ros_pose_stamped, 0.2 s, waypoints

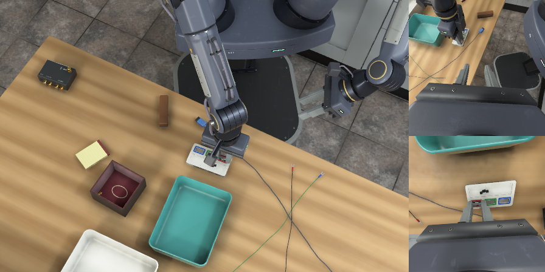R 501 -134 26, 0 0 -100, -45 -89 0, 19. L 445 68 159, -8 -68 -73, -96 24 -12, 36. Base. Camera 1132 -274 1402, -45 6 -89, 9 100 2
right_pose: {position: {x: 0.5010, y: -0.1344, z: 0.0258}, orientation: {x: 0.972, y: -0.234, z: 0.001, w: 0.001}}
right_gripper: {position: 0.0192}
left_pose: {position: {x: 0.4455, y: 0.0683, z: 0.1595}, orientation: {x: 0.554, y: -0.746, z: 0.270, w: 0.253}}
left_gripper: {position: 0.0359}
base: {forward: 0.0000, left: 0.0000, turn_left: 0.000}

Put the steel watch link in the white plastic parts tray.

right_pose: {position: {x: 0.5008, y: -0.1344, z: 0.0222}, orientation: {x: 0.972, y: -0.234, z: 0.001, w: 0.001}}
right_gripper: {position: 0.0144}
left_pose: {position: {x: 0.4451, y: 0.0689, z: 0.1597}, orientation: {x: 0.557, y: -0.743, z: 0.272, w: 0.252}}
base: {forward: 0.0005, left: 0.0001, turn_left: 0.000}
